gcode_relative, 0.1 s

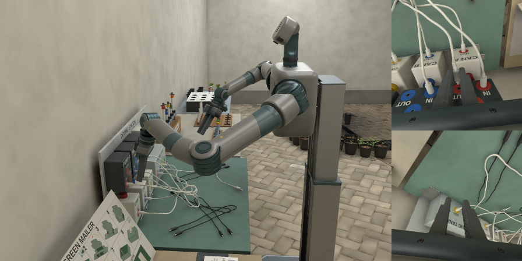R 497 -400 195, 47 34 -82, -58 82 0, 25. L 696 261 209, 24 -1 -97, 1 100 0, 13. Base. Camera 288 1671 887, 11 -94 -31, -99 -11 -3

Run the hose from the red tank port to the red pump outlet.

T2 G91 G1 X3.5 Y-0.3 Z0.5 A0.0 B0.0 C0.0 S0.4
